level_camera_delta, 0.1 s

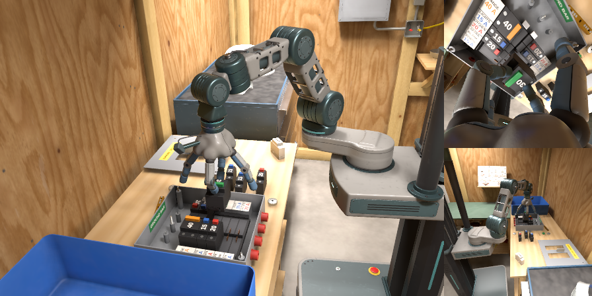R -45 540 818, 0 100 1, 26 -1 97, 38, tips 0 -29 156, 97 0 156, 0 28 157, -97 0 156. Base. Camera 704, -3 47 88, 100 6 0

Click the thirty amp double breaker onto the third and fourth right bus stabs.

R499510500499501499485t500519492i500500500m500472486r500500500 B500500500
